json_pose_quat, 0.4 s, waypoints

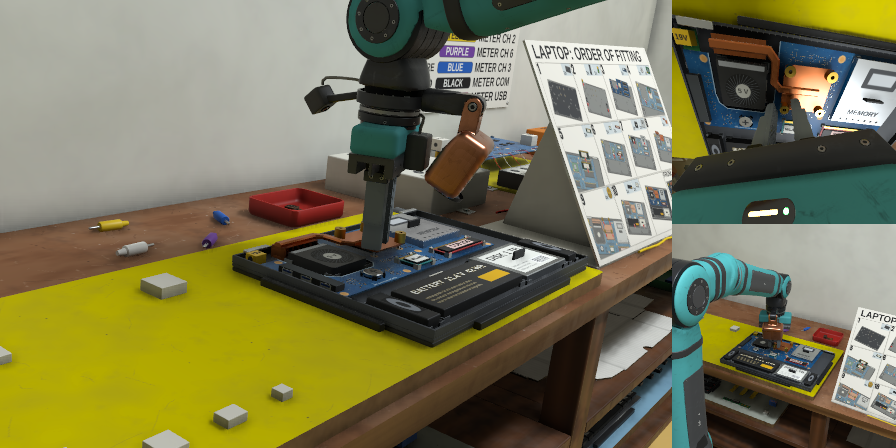R 579 -100 854, -1 0 -100, 10 -100 0, 21. Camera 317 675 1086, 36 -90 -27, -91 -39 10
{"arm": {"position": [0.579, -0.100, 0.854], "rotation": [0.002, 0.999, 0.049, -0.003], "gripper": 0.021}}

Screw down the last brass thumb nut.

{"arm": {"rotation": [0.002, 0.994, 0.110, 0.001], "gripper": 0.018}}
